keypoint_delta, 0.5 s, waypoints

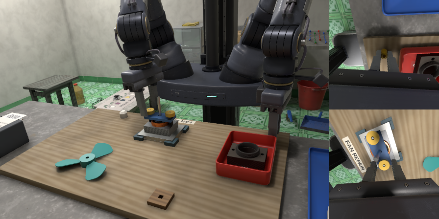R -69 291 687, 7 100 -4, -67 2 -74, 36. L 249 341 595, 0 100 0, -55 0 -83, 15. Base. Camera 386, -4 40 92, 100 9 0

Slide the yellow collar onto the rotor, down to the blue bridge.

R499484499499501500499501500 L500488500507500512491500488 B500500500
